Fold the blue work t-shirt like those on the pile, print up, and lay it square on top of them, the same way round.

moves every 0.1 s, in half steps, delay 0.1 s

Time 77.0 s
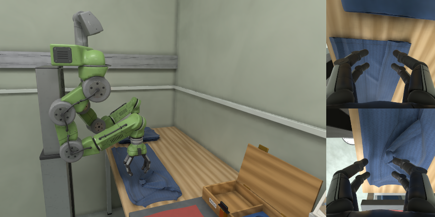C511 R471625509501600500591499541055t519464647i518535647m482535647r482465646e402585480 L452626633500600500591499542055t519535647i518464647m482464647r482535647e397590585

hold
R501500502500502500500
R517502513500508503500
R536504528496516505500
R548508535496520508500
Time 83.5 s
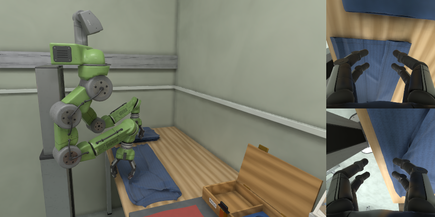C511 R451633514485599494599515507056t519464647i518536647m482536647r482464646e402587469 L452626633500600500591500541056t519535647i518464647m482464647r482536647e397589585

R510456503503488498500
R512456503503488498500
R510470503
hold
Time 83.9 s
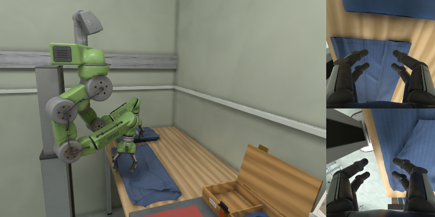C511 R453624515488599496598513517056t519464647i518536647m482536647r482464646e403582471 L452626633500600500591500541056t519535647i518464647m482464647r482536647e397589585

hold
hold
hold
R531498512502492499500 L518496484500494500500
R564496523502486499500t500501500i500499500m500499500r500501500 L538492467500490500500i500501500m500501500r500499500
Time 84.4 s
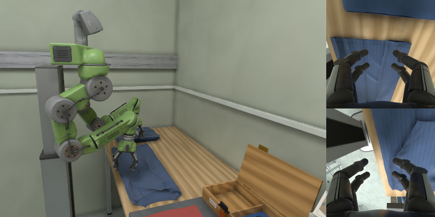C511 R453624515487599495598513517056t519464647i518536647m482536647r482464646e403581471 L452626633500600500591500541056t519535647i518464647m482464647r482536647e397589585

R583492529502482499500 L550492456500488500500
R583492529502482496500 L551492458500488500500
R583492529502482496500 L548492457500488500500
R582492527502482496500 L548490457499488498500t500499500i500502500m500502500r500498500
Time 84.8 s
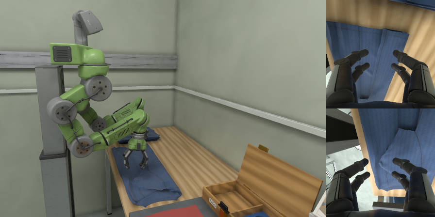C511 R468623520489599495595512528054t519465647i518535647m482535647r482465647e414580481 L461625625500600501587500549055t519535647i518465647m482465647r482535647e399589587

R580492528504482495500 L547490456499488498500i500501500m500501500r500499500
R580492528504482495500 L548492457499488498500
R580492528504482495500 L547492459499488498500r500501500
R582492527504482495500t500501500i500499500m500499500r500501500 L547490459499488498500r500500499
